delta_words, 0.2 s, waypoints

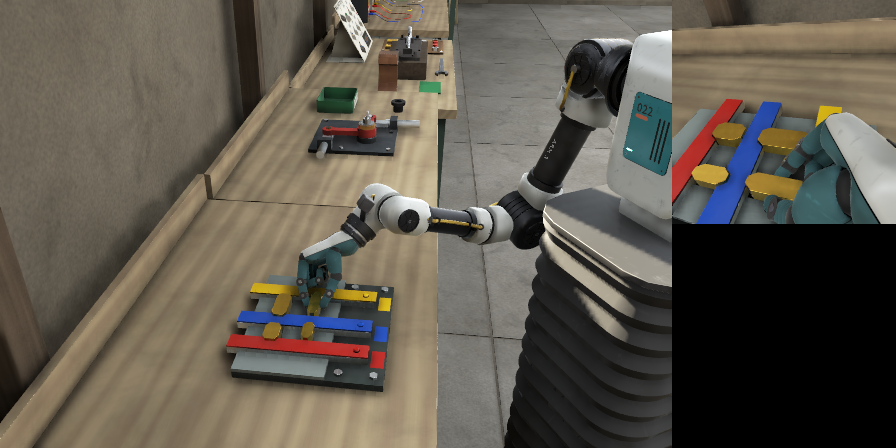R -49 687 908, -12 72 -68, -99 0 17, 7, tips 15 31 124, 15 60 126, 7 45 63, -10 43 56, -22 42 51. Base. Camera 723, -1 50 87, 100 1 0

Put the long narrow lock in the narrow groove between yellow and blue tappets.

R right 0 close 7t501504499i501495499m500500500r500500500l501499500 B500500500
